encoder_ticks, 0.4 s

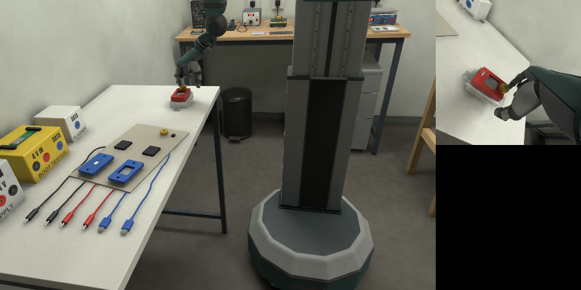R joints 94 67 112 -36 0, 45 -486 909, 0 0 -100, -6 -100 0, 35, tips 15 14 124, 15 85 125, 6 43 74. Torso joints 892. Base. Camera 1100 -110 1334, -82 -22 -53, -22 97 -7
3113,2815,3320,1633,2049,35,15,14,124,15,85,125,6,43,74,892,0,0,2048

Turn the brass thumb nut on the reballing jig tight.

3081,2812,3353,1607,2048,31,15,14,124,15,78,125,6,43,74,892,0,0,2048
